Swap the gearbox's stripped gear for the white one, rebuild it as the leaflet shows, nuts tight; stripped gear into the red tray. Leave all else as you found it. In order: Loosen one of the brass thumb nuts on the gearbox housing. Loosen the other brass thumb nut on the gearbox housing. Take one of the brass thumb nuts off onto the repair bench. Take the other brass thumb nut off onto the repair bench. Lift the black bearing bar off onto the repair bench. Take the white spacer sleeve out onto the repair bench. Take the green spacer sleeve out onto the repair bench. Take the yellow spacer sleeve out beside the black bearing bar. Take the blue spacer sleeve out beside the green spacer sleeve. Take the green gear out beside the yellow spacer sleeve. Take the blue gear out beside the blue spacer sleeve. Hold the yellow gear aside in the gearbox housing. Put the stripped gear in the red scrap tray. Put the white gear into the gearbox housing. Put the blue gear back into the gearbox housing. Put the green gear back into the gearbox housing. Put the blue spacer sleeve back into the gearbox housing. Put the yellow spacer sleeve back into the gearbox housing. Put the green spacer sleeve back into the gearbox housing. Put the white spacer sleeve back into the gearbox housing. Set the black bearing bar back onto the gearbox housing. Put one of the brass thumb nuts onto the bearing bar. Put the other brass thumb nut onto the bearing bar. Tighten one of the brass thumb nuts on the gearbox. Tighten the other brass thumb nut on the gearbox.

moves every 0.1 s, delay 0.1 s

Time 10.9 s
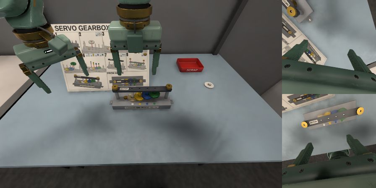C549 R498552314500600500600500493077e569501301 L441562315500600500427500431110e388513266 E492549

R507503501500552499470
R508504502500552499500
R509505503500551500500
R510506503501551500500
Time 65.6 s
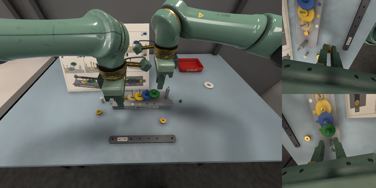C549 R519576327500600500499500600027e588528306 L483577305500600500503500400011e413522287 E492549

R475524499 L494545491e492535502
R489525500 L499541496
R497518500 L500531498
R500509499 L500520499
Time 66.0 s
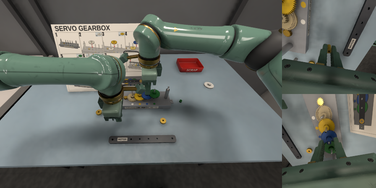C549 R507585326500600500499500600027e578532309 L479597300499600499503499400011e409534287 E492549

L500512499
L500505500
hold
hold
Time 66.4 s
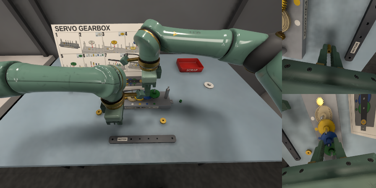C549 R507586326500600500499500600027e578534310 L479602300500600499503499400011e409539287 E492549

R500500499500500500473
hold
hold
hold
L500500499500500500516
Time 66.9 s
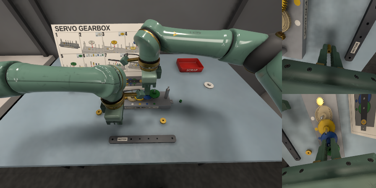C549 R507586326499600500499500600011e578534310 L479602300500600499503499400011e409539287 E492549

hold
hold
hold
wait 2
R500493500
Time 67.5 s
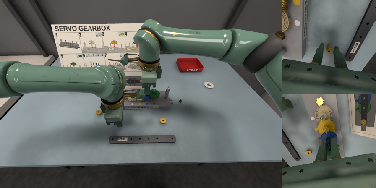C549 R507586326499600500499500600011e578534310 L479602300500600499503499400027e409539287 E492549

R500486500 L500497500
R500480499 L500488499
R501479499 L500477499500500500535
R507481497 L501463500
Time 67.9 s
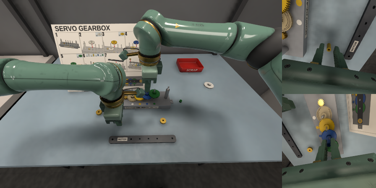C549 R507580326499600500499500600011e578531309 L479598300500600499503499400027e409538287 E492549

R515486495 L503454502500500500500
R529492490 L512455508
R540496487 L523463516
R547499485 L534477525
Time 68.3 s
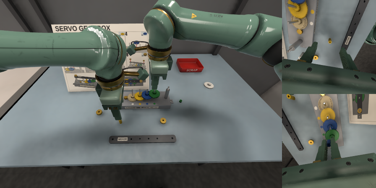C549 R516575324499600501499499600011e584528307 L483580303500600499503499400062e411525287 E492549

R548500484 L540491530
R548501484 L543499531
R546505485 L543500531e549510510
R541517486 L543501532
